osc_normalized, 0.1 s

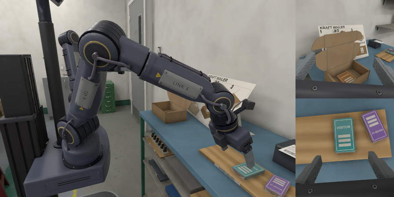R 526 -468 95, 47 1 -88, 2 -100 0, 87. L 412 317 302, 76 -64 -7, -64 -77 -2, 110. Base. Camera 104 -805 406, 33 91 -26, 94 -35 0

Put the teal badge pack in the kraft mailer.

[0.038, 0.000, -0.031, -0.002, -0.042, 0.000, -0.48, 0.000, 0.000, 0.000, 0.000, 0.000, 0.000, -1.00, 0.000, 0.000, 0.000]
